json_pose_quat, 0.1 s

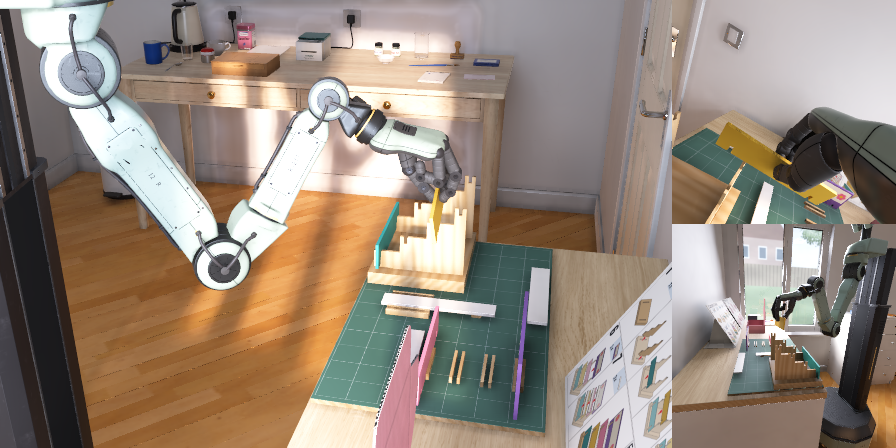R 641 168 229, 33 8 -94, 93 -18 31, 1, tips 19 44 148, 30 64 150, 8 65 150, -13 51 67. Base. Camera 594 -1201 793, -9 90 -42, 100 9 -2
{"arm": {"position": [0.641, 0.168, 0.229], "rotation": [0.075, 0.751, 0.638, 0.154], "gripper": 0.001, "thumb": [0.019, 0.044, 0.148], "index": [0.030, 0.064, 0.150], "middle": [0.008, 0.065, 0.150], "ring": [-0.013, 0.051, 0.067]}, "base": [0.000, 0.000, 0.000]}

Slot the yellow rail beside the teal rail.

{"arm": {"position": [0.625, 0.215, 0.224], "rotation": [0.064, 0.751, 0.643, 0.138], "gripper": 0.000, "thumb": [0.020, 0.059, 0.144], "index": [0.029, 0.058, 0.148], "middle": [0.007, 0.060, 0.147]}}
